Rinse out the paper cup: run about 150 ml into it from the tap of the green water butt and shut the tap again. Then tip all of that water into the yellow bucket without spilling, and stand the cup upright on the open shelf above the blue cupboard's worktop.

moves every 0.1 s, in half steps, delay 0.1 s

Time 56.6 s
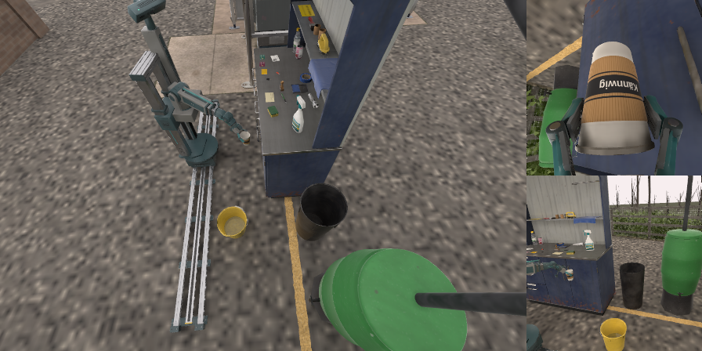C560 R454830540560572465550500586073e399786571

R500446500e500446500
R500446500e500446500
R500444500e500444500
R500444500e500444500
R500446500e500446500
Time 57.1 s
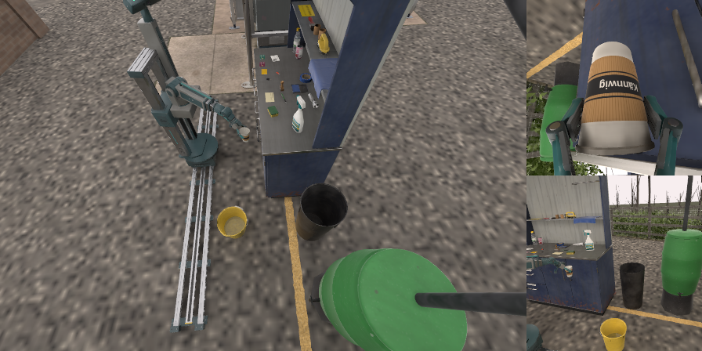C560 R454818540560572465550500586073e399774571

R500448500e500448500
R500448500e500448500
R500448500e500448500
R500450500e500450500
R500450500e500450500
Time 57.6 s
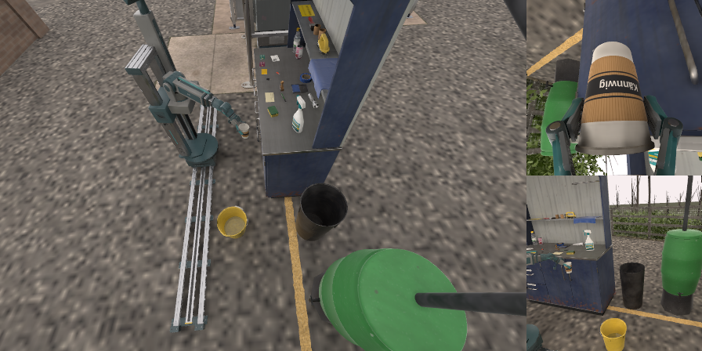C560 R454806540560572465550500586073e399763571

R500450500e500450500
R500450500e500450500
R500452500e500452500
R500454500e500454500
R500460500e500458500
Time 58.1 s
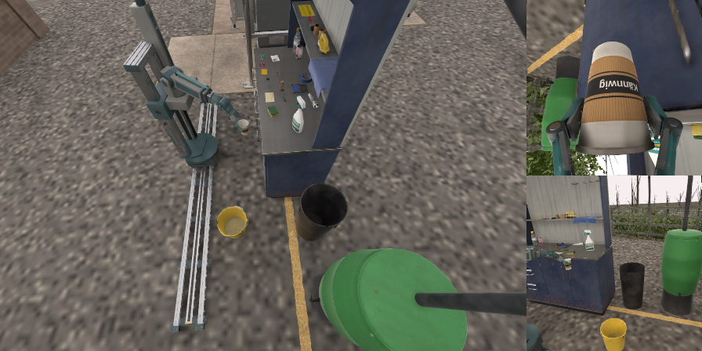C560 R454796540560572465550500586073e399752571

R500468500e501466502
R500478500
hold
hold
hold
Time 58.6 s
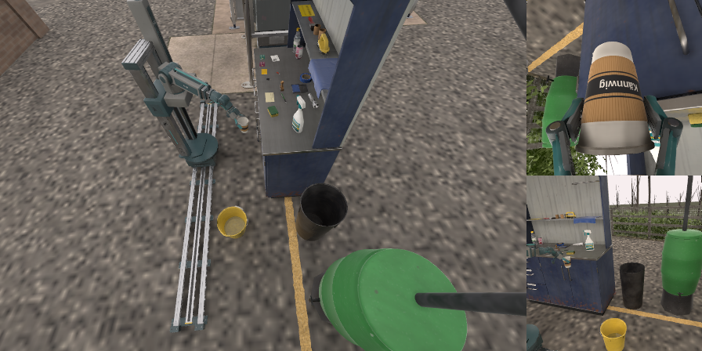C560 R454790540560572465550500586073e399745571

hold
R511480515500498500500
R523458535500494500500
R539428559500490500500
R549408577500488500500
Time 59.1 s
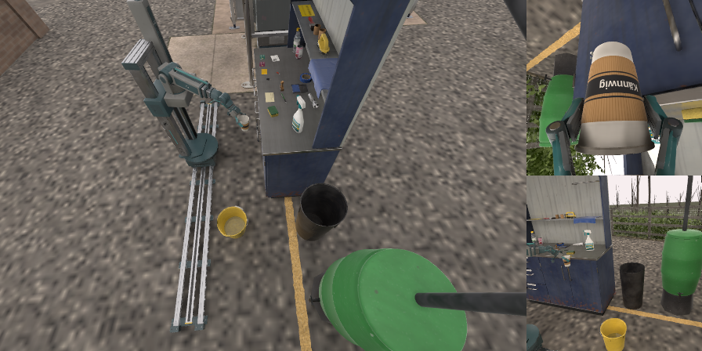C560 R457786543560572467549500587073e400743573

R559392589500486500500
R564386598500484500500
R566382599500482500500
R567382601499482498500
R567380601499482498500
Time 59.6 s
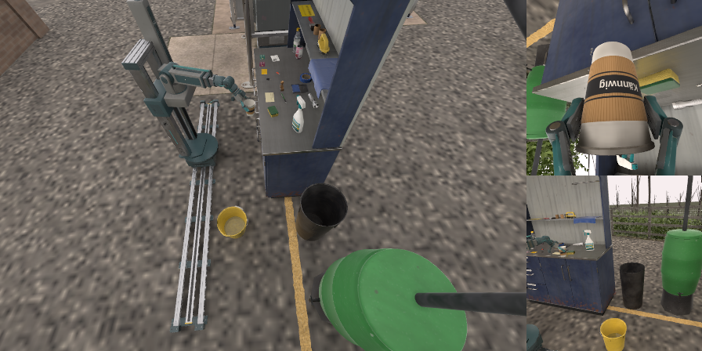C560 R469763563563573473539500592073e409725585

R567380603499482498500
R567380603502482499500
R567382603502482499500
R569382600502482499500
R569382600499482498500
